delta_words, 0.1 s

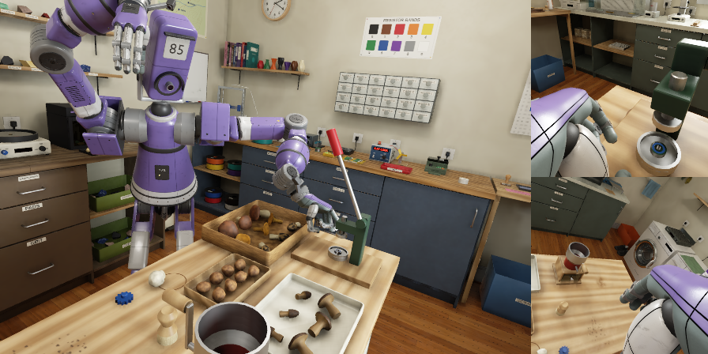R -289 -8 736, 0 100 0, 23 0 -97, 96, tips 15 -12 123, 21 106 124, 4 106 125, -13 107 122. L 231 433 896, 17 81 -56, -96 1 -28, 20, tips 17 -23 107, 17 -72 108, 6 -44 74, -10 -40 65. Camera 494, 3 28 96, 100 -10 0

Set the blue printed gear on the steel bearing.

R right 0 L left 6 up 5 away 8 tipaway 0 open 1t500500500i500500500m500500500r500500500
